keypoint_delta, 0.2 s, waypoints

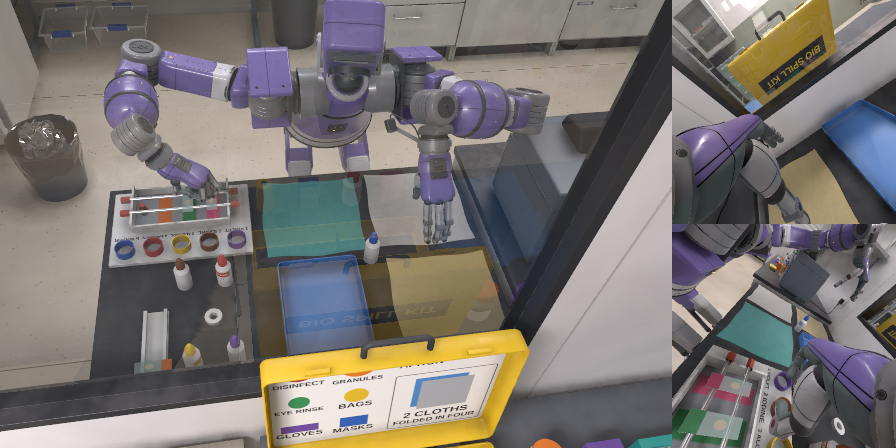R -276 1043 948, 2 100 0, 99 -2 -11, 20, tips 17 23 106, 17 71 107, 7 43 74, -10 40 66. L 221 907 794, 0 100 0, -16 0 99, 96, tips 15 12 123, 21 -106 124, 4 -106 125, -13 -107 122. Base. Camera 1169, 4 76 64, 100 -5 0

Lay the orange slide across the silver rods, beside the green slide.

R486498444508500506495499490t500500500i500500500m500500500r500500499 L500500500 B499500500
